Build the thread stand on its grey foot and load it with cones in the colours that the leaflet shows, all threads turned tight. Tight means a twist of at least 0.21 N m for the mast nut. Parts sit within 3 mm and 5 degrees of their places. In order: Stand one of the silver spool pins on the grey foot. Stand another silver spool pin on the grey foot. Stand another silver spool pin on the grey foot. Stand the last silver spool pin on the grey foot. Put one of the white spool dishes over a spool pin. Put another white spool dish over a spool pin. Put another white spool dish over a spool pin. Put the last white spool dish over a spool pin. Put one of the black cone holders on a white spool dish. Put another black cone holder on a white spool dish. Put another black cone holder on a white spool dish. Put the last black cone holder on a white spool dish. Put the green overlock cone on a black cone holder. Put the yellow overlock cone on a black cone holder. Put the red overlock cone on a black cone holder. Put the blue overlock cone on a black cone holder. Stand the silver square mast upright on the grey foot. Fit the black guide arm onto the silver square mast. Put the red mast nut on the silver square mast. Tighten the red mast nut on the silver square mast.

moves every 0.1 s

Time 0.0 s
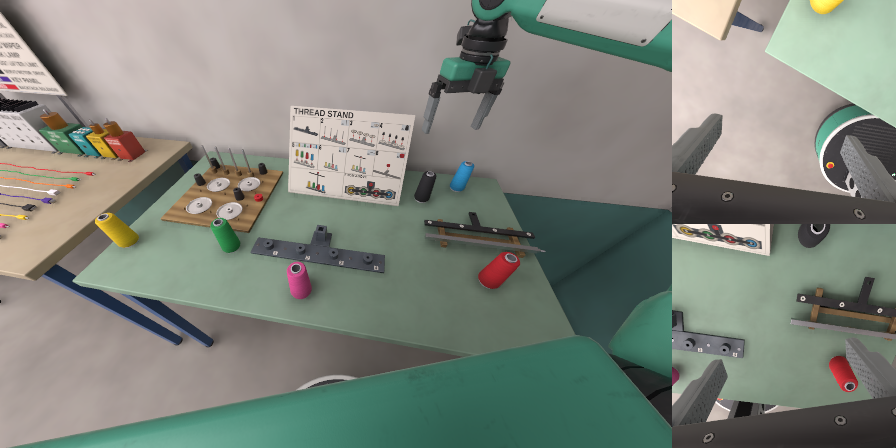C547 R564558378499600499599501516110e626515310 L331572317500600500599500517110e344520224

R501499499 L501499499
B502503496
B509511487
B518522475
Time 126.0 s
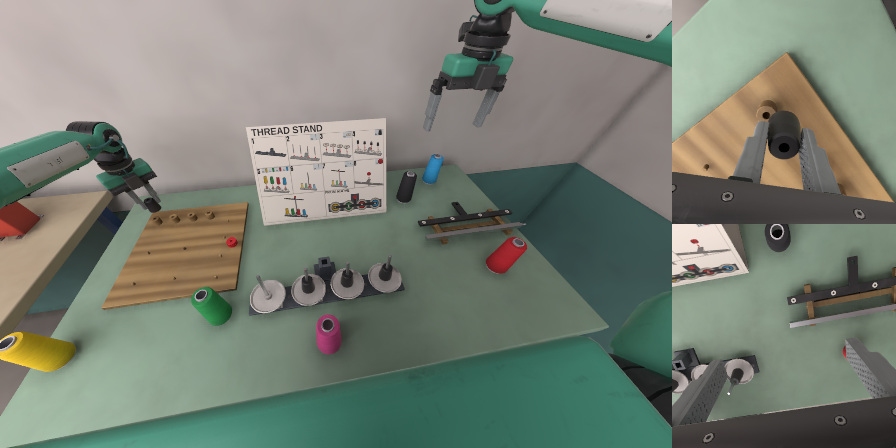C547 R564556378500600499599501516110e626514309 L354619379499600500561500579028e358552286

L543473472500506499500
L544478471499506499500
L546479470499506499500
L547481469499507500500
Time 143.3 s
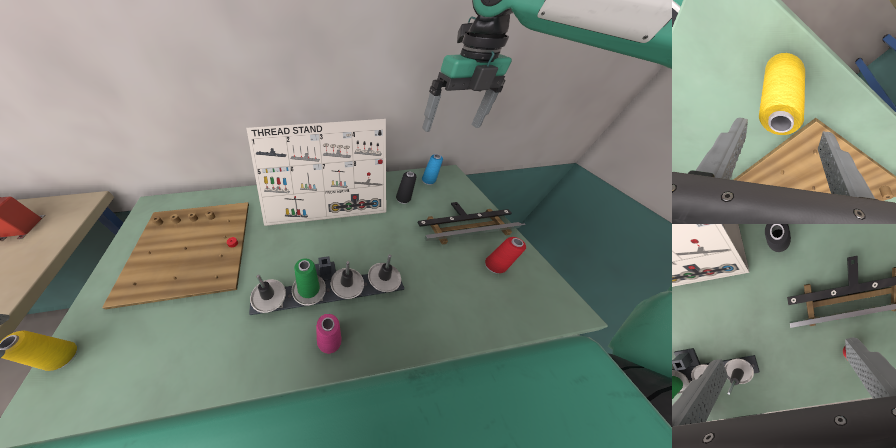C547 R564557378500600499599501516110e626515310 L350608281522596519436500577066e350574179

L504517498
L503523498e502503498
L502524499e502505498
L500520499
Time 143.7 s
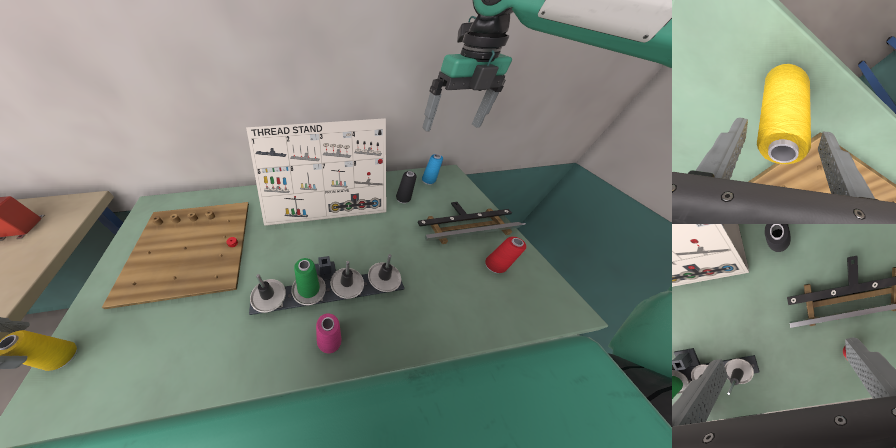C547 R564556378500600499599501516110e626515310 L351618280523596519436500577066e351575178

L500514499
L501506499
L501501499
hold
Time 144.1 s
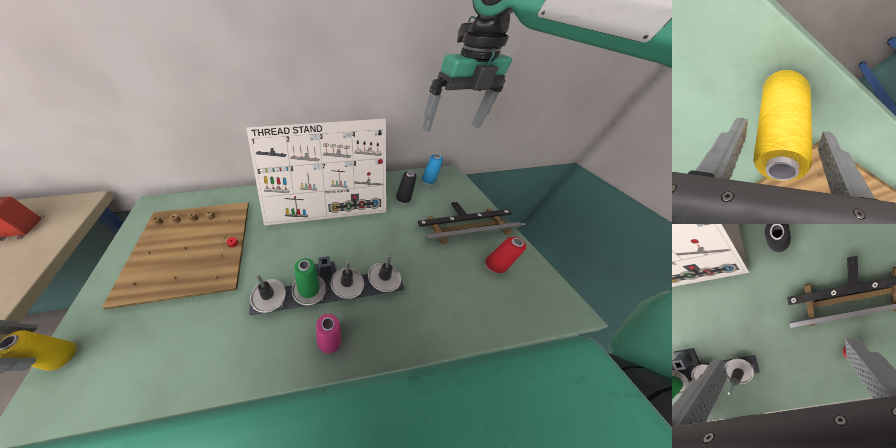C547 R564556378500600499599501516110e626515310 L351621280523596519436500577066e352575177

L500499499500500500460
L501499499500500500460
L501499499500500500460
L501499499500500500460
L500499499500500500490
L500499499500500500490
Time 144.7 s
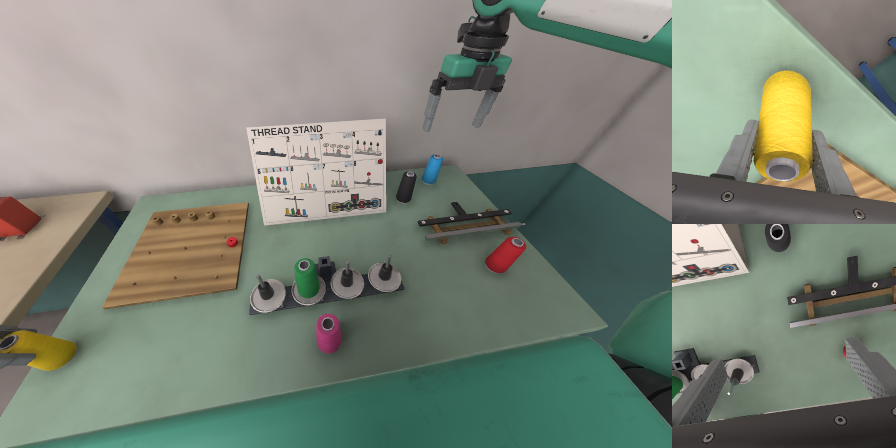C547 R564556378500600499599501516110e626515310 L351621280523595519436500577046e352575177

L501499500500500500490
L501499500
hold
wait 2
L505489500500502500500
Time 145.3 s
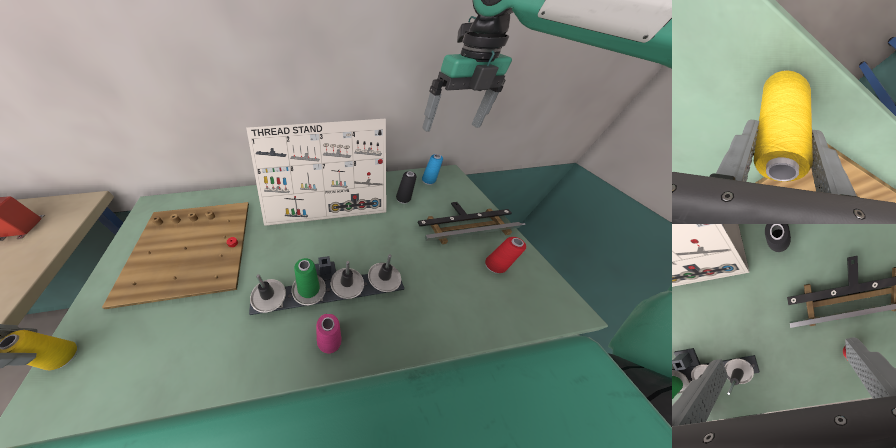C547 R564556378500600499599501516110e626515310 L351621280523595519436500577046e351575177

L512478502500506500500
L526472507500511501500e492496513
L539472510500514501500e489495519
L546473512500516500500
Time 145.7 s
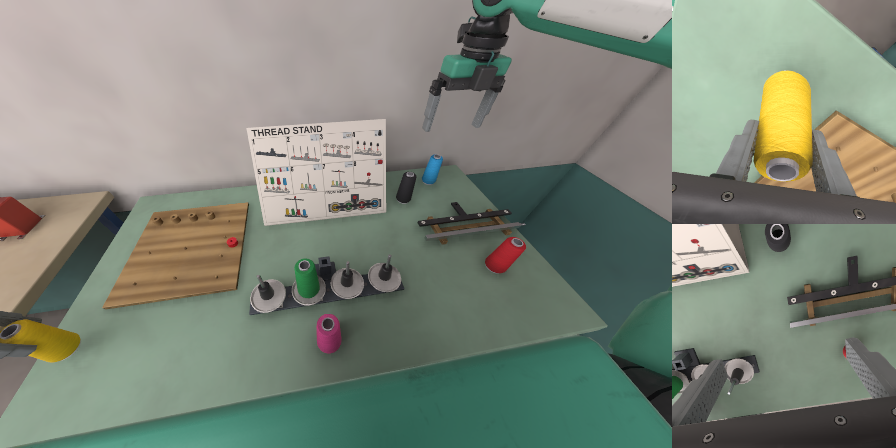C547 R564556378500600499599501516110e626515310 L358613282524596517444500583046e349573182

L549475513500517499500
L551477513500518500500
L551479513500517500500
L551479514500517500500
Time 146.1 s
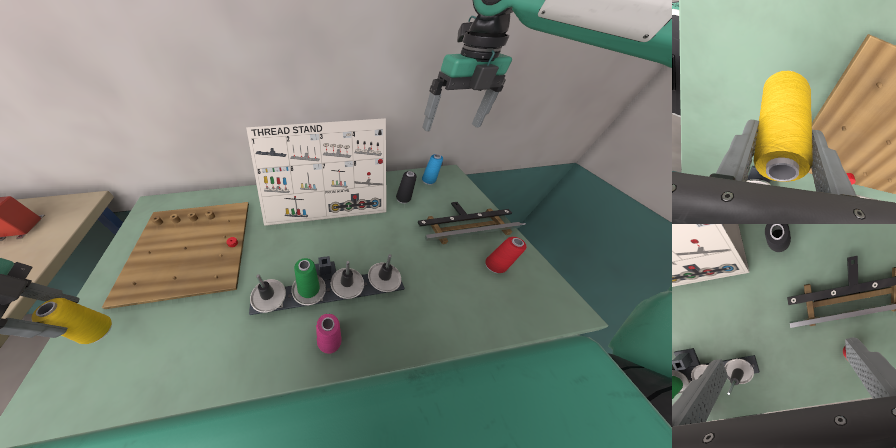C547 R564556378500600499599501516110e626515310 L381602289527596509469500595046e342565195

L550480514500517499500
L551481513500517499500
L552481513500518500500
L551482514500517500500e497467559
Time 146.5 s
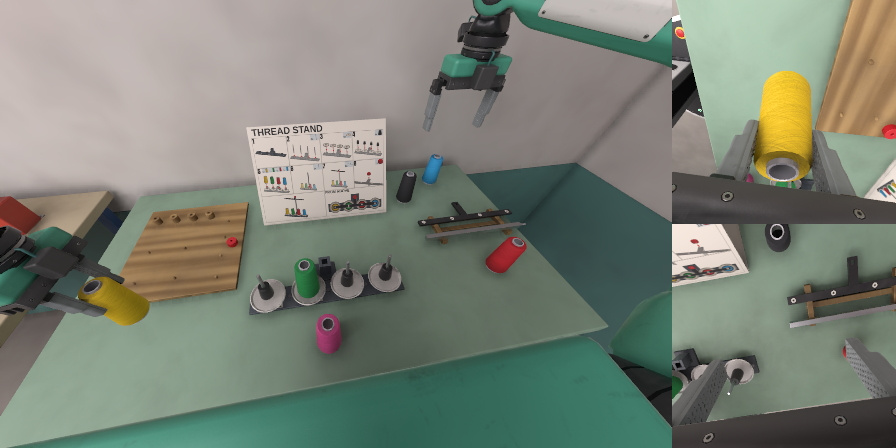C547 R564556378500600499599501516110e626515310 L402594295528596502494500600046e337555216

L551482514500517499500
L552482514500517500500
L552484514500517500500
L552485514500517499500e518466564
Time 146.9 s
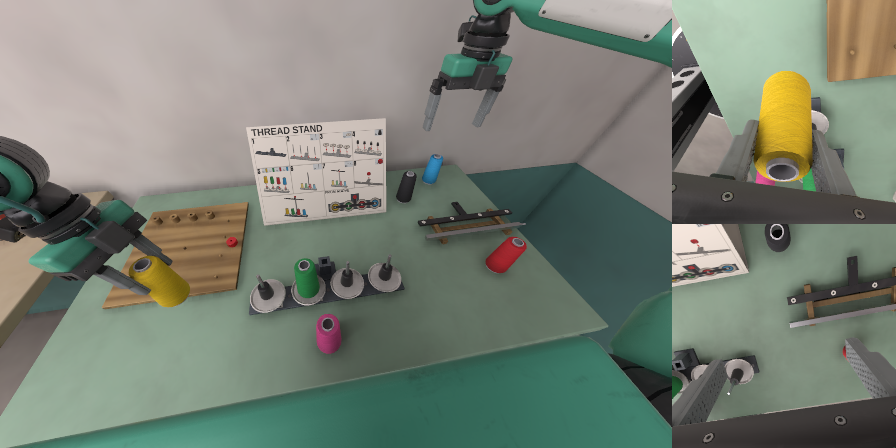C547 R564556378500600499599501516110e626514310 L423587301527596494519501598046e339540242

L551486514500517499500e523467561
L552487515500517499500e528469562
L552488515501517499500e533476561
L549493514501516500500e534481556
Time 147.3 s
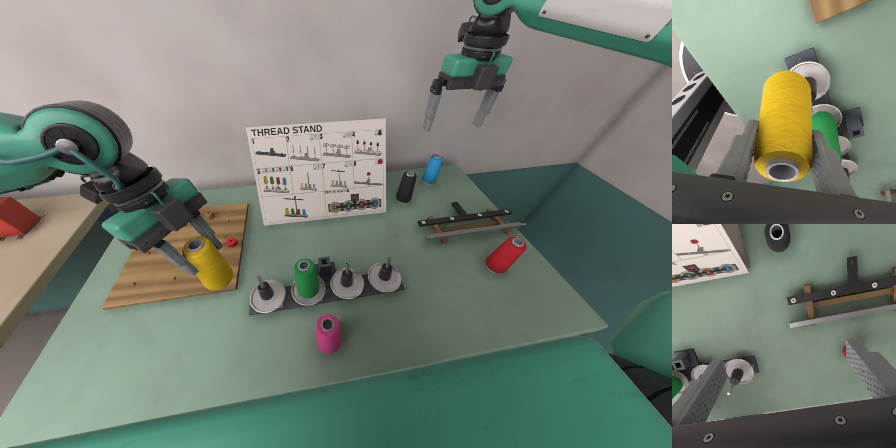C547 R564556378500600499599501516110e626515310 L444582307525596487542501591046e350527267

L544498512500515500500e534487550
L530506508500510499500e524495534
L517512504500506499500
L505509501
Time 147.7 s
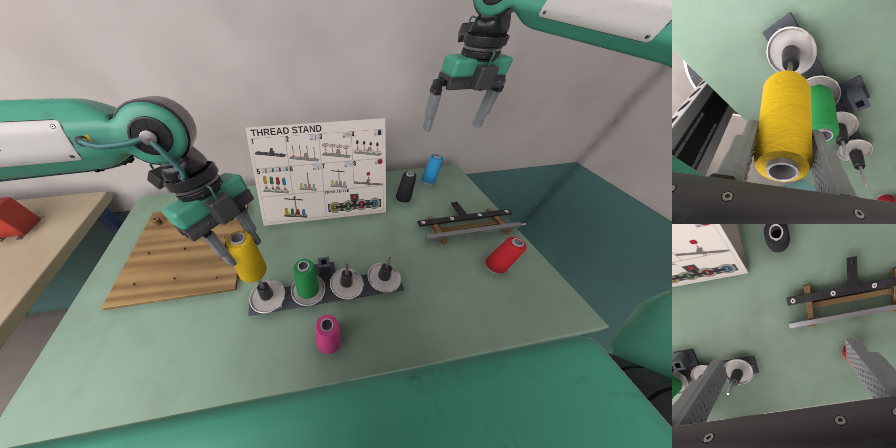C547 R564557378499600499599501516110e625515309 L457584310523596483556502583046e360524282

hold
hold
hold
hold
hold
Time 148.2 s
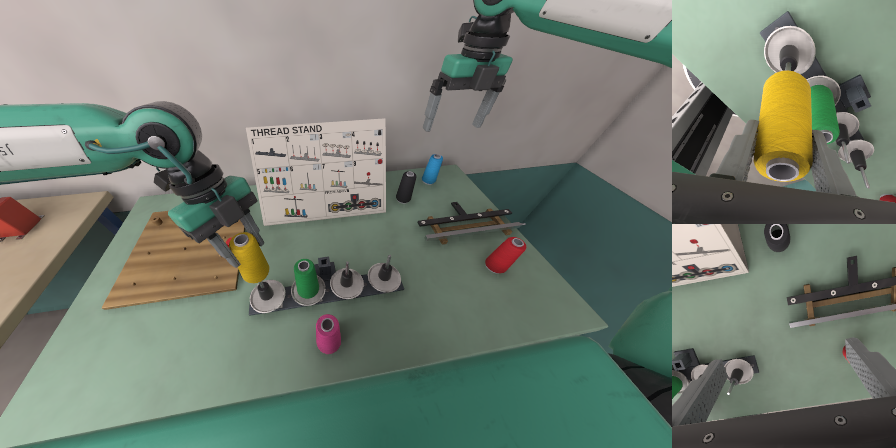C547 R564557378499600499599501516110e626515310 L458586311523596483557501582046e360525282

L499500499
hold
hold
L499499499
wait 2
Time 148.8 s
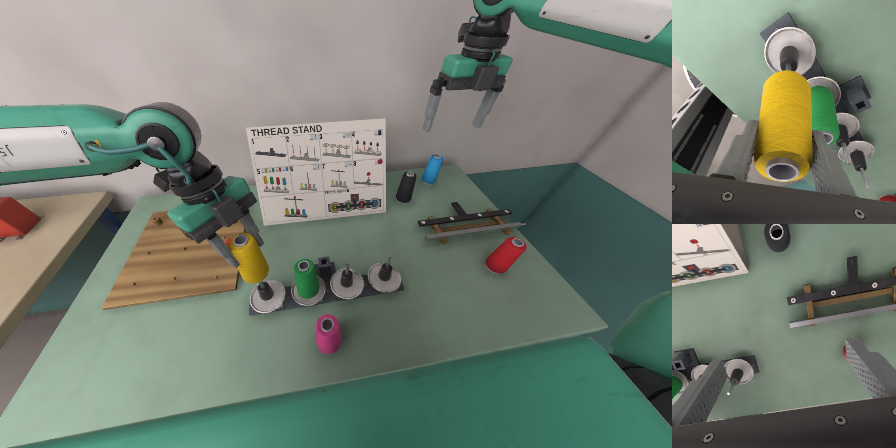C547 R564557378499600499599501516110e626515310 L457586311523596483557501582046e360525282

L499508499
L499518499
L499528499
L500534499
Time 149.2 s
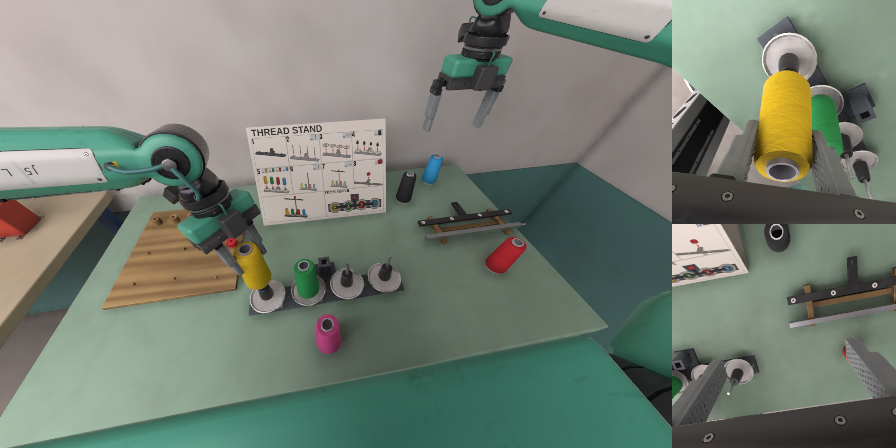C547 R564557378499600499599501516110e626515310 L457595311523596483556502583046e360528284

L500537499e499516507
L499536499e501514507
L499530499e501512506
L500520499
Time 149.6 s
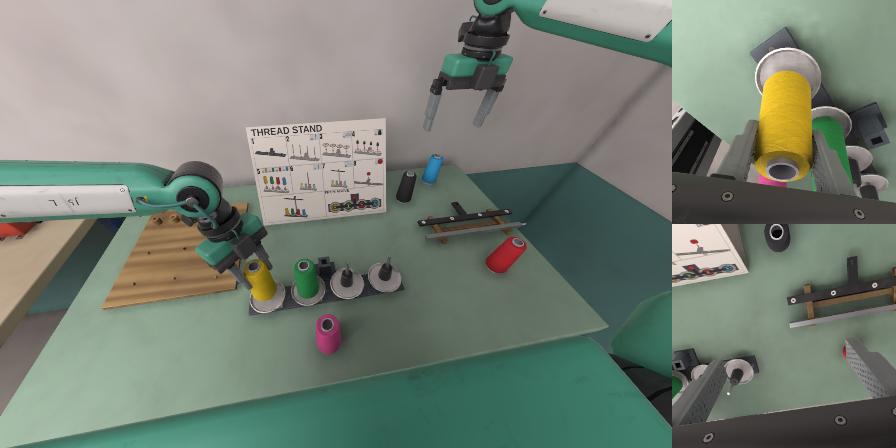C547 R564556378499600499599501516110e626514310 L457609311523596483557502582046e360534286

L500510499
L500502499
hold
hold
L500501499
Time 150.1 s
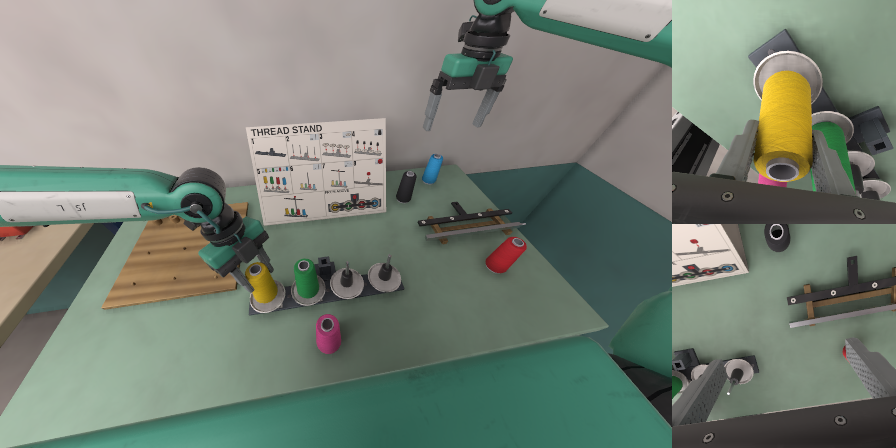C547 R564556378499600499599501516110e626514310 L457611311523596483557501582046e360536287

L500503499
L500506499
L500508499
hold
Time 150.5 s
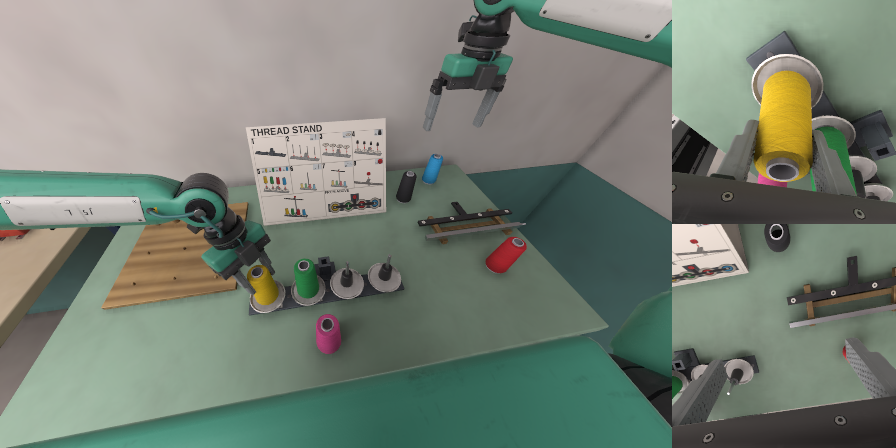C547 R564556378499600499599501516110e626515310 L457613311523596483557501582046e361537288

L499501499501500499500
hold
hold
L500501499500500501520
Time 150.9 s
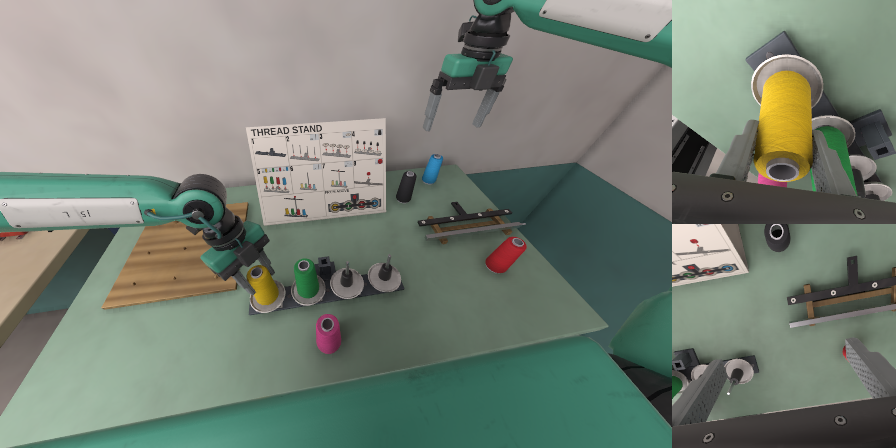C547 R564556378499600499599501516110e626515310 L457613311524596483557500582046e360538287

hold
hold
hold
R501499497 L500497499
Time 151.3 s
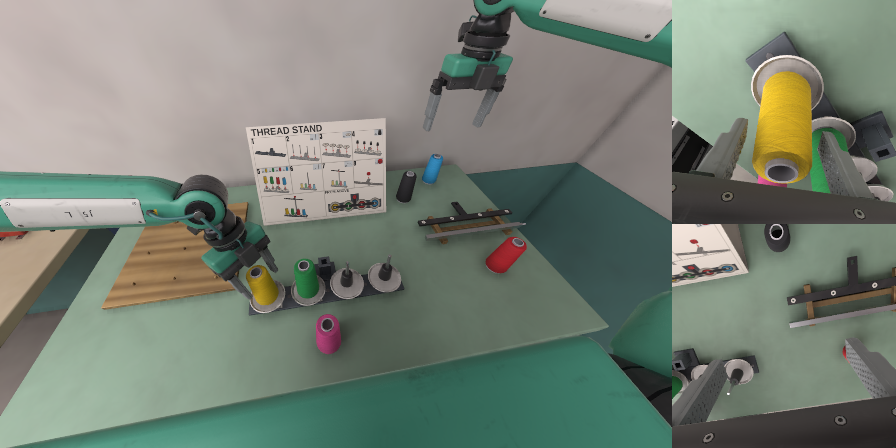C547 R564556378499600499599501516110e626515310 L457614311523596483557501582066e360537288

R509501490 L500486499
R520505483 L500476499
R530513475 L499472499500500498500
R535522470 L498476501499501496500
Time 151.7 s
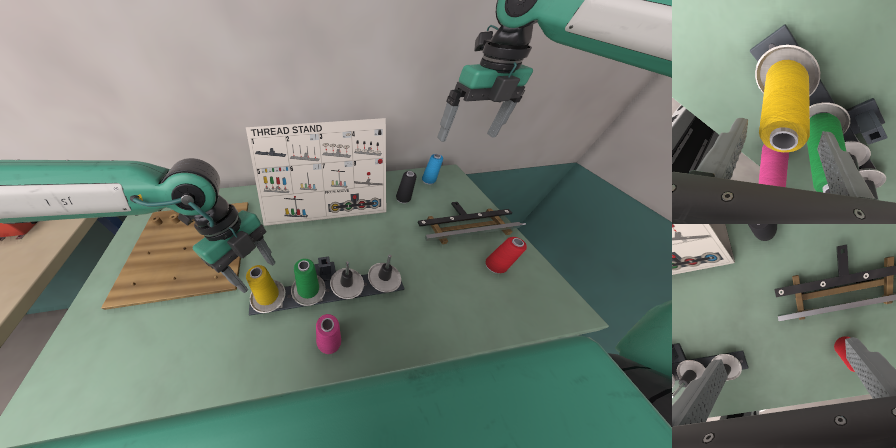C547 R573561370499600499599501516110e633519304 L457605311525595483557500582066e359535286

R536528469 L494481506498501491500e488504485
R536531469500500500460 L491485510497502486500
R534532470500500499460e528530467 L487487512497503483500
R533532471500500499462 L486487514496503482534
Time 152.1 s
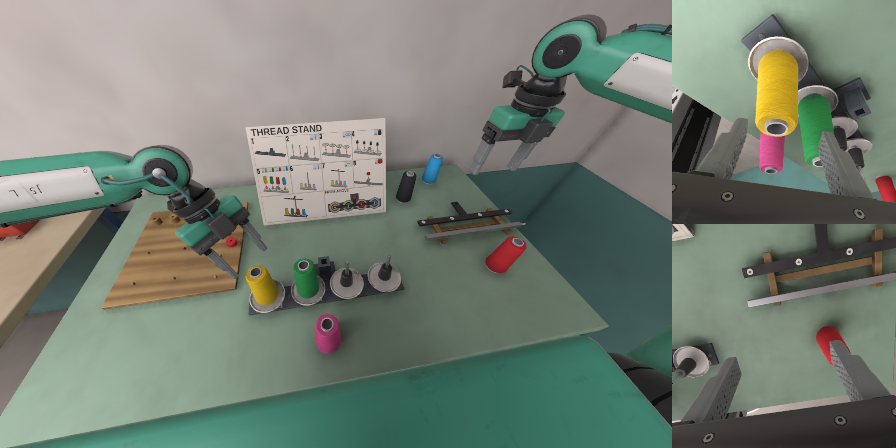C547 R588574358500600500599500516072e647532290 L453599316543588478559491581069e353539278

R533533471 L485488515496502482500
R534535471 L485489515496502481500
R533537473 L485489515496503481500
R531538474500499500500 L484489515496503481500
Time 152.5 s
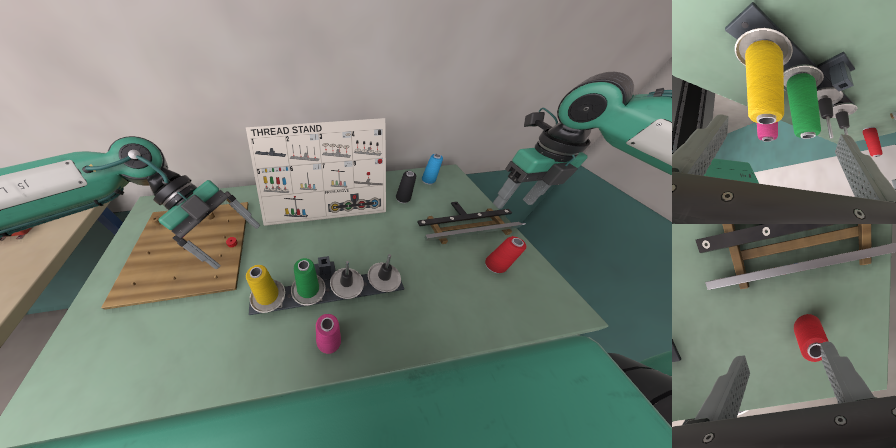C547 R602589347500600500599500517066e656549275 L447594322564571471558480579100e348548271

R528539475 L484490515496503482500
R525540478 L484492514497503483500e499514499
R518534484 L488495511497502486500e500511501
R510526491500500499500 L491499508498501490500e500509501
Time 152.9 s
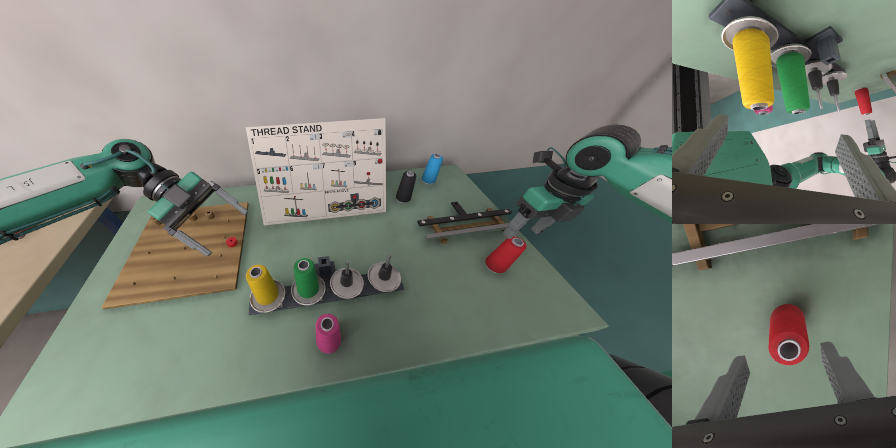C547 R611605339500600500599500517066e659562261 L441591328577554466555471579100e346554270

R504514496 L495500503499501494500
hold
L500499499500500500500
hold
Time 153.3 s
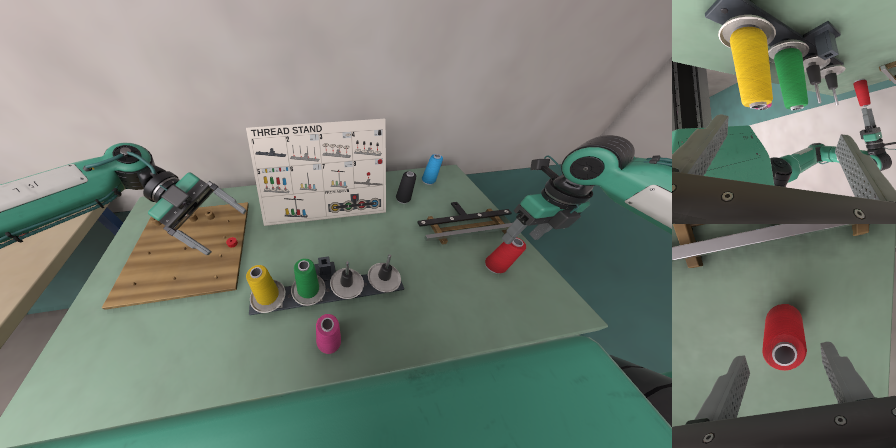C547 R612608339500600500599500517066e659563259 L441591329579551465554470578100e347556270

hold
hold
R499498498
hold
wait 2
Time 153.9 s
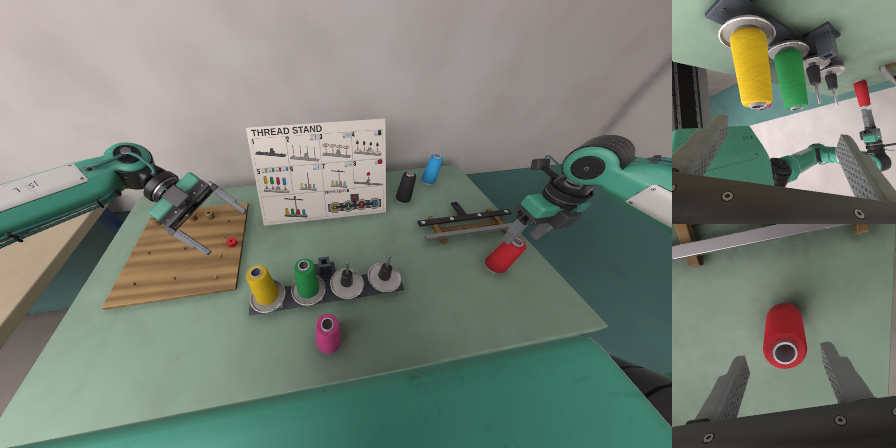C547 R612608339500600500599500517066e659563259 L441591329579551465554470578100e347556270

R500508499
R500517500
R500524499
R500523499
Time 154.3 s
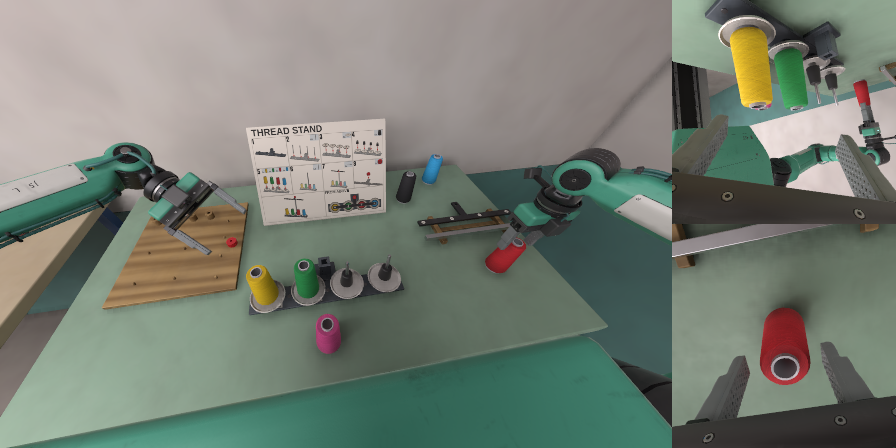C547 R612615339500600500599500517066e659563259 L441591329579551465554470578100e347556270

R499519499
R499513499
R500507499
R500502499
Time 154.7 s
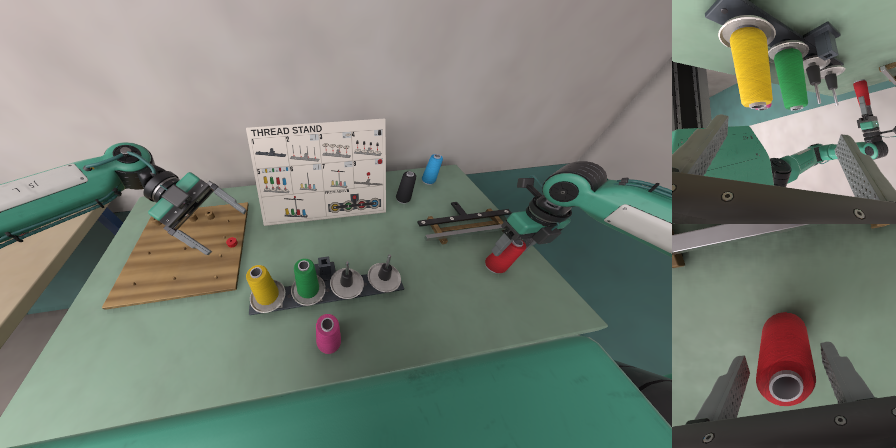C547 R612621339500600500599500517066e659563259 L441591329579551465554470578100e347556270

hold
R499499499500500500460
R500499499500500500460
R500499499500500500460
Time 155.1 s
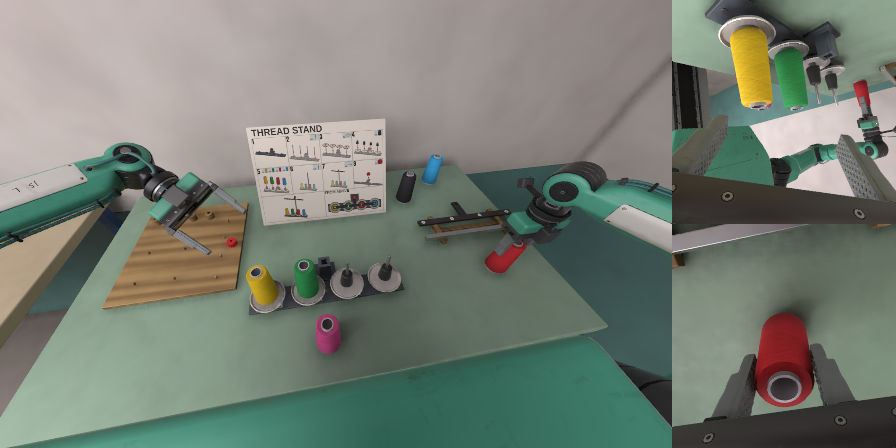C547 R612621339500600500599500517047e659563259 L441591329579551465554470578100e347556270

R500499499500500500460
R499498499500500500490
R499498499500500500490
R500499499501500500490
R500499499
R500499499500500500500
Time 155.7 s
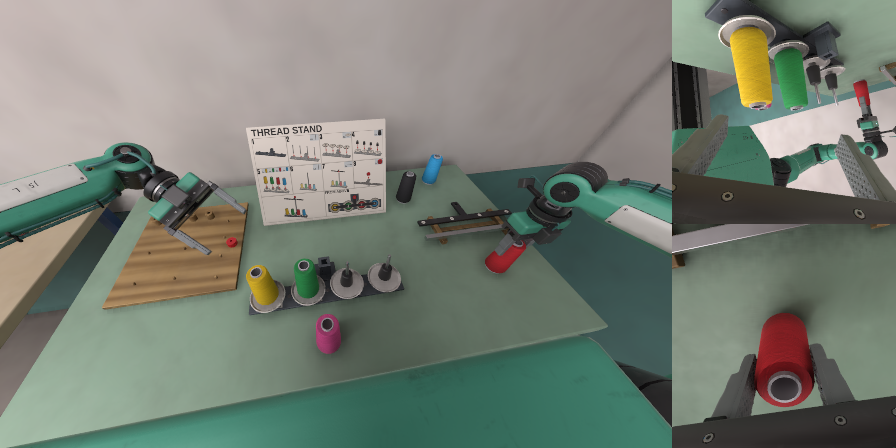C547 R612621339500600500599500517047e659563258 L441591329579551465554470578100e347556270

hold
hold
hold
R499486499
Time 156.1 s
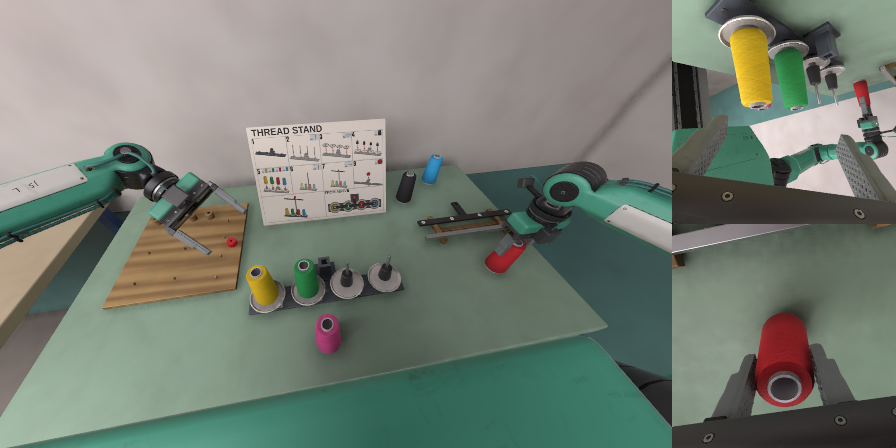C547 R612620339500600500599500517047e659563259 L441591329579551465554470578100e347556270

R496474498
R484468497500498500500
R471468494500497500500
R460469492500497500500
